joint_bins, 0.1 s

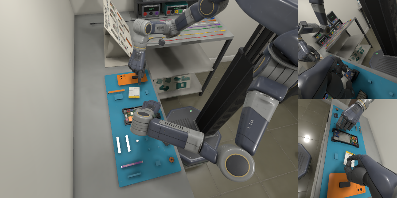R joints 57 43 -74 107 57 -89 -25, 415 -156 876, -10 -17 -98, 48 85 -19, 0, tips 33 78 94, 29 110 121, 5 40 64, -10 37 59, -22 38 55. L joints 42 58 -88 76 106 -84 -92, 401 91 834, -9 -15 -98, 53 83 -17, 15, tips 18 -26 107, 18 -68 108, 6 -43 74, -10 -40 66, -22 -39 59. Torso joints 576. Base. Camera 553 447 1518, -18 -55 -82, -97 24 5

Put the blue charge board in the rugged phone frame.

128 128 128 128 128 128 128 0 128 128 128 128 128 128 128 128 128 128 128 128 128 128 128 137 125 126 137 122 136 140 40 128 128 128 128 128 128 128 128 128 128 128 128 128 128 128 128 128 128 128
